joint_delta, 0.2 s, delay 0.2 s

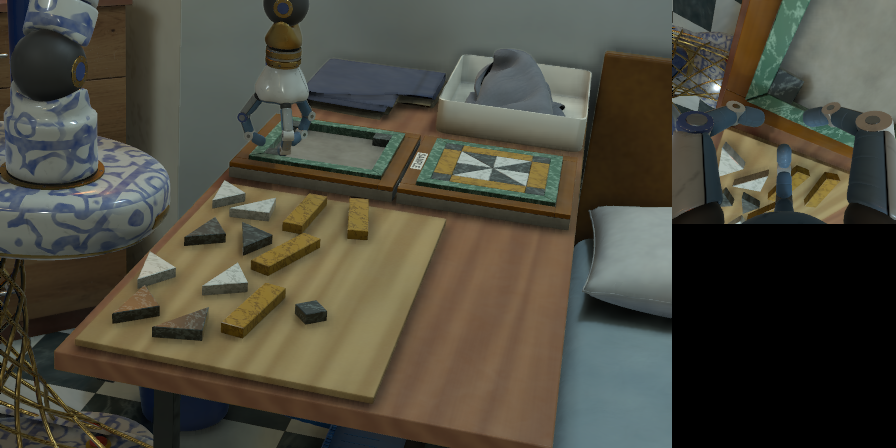R joints -86 30 -56 120 36 47 10, 356 247 58, 0 1 -100, 100 -4 0, 47, tips 0 -32 132, 27 16 133, -28 16 133. Torso joints 466. Base. Camera 831 -1498 723, -19 90 -40, 97 24 7

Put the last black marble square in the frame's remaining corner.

R633486461536504496417499t500500500i500500500m501499500 B500500500
